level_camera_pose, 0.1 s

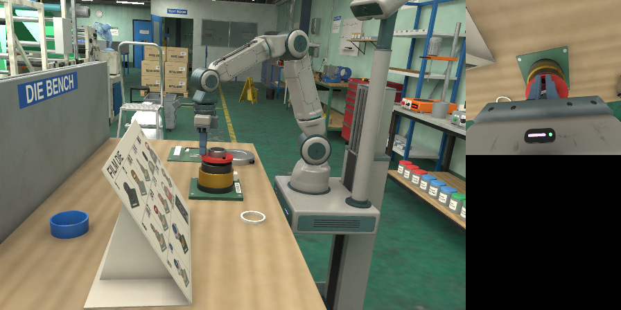R -77 335 1184, 0 100 0, 4 0 100, 9. Base. Camera 471, 2 28 96, 100 -6 0
R481584546500600500504500600009 B500500500

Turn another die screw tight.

R481584547500600500549500587000
